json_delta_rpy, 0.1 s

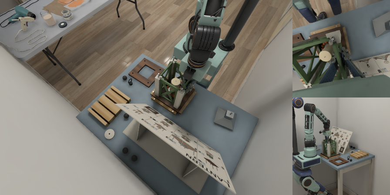R 322 108 123, 1 0 -100, -1 100 0, 5. Base. Camera 692 203 698, -33 -33 -88, -63 78 -6

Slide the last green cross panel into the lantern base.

{"arm": {"position": {"x": 0.5, "y": 0.4, "z": -3.1}, "grip": 0.00}}
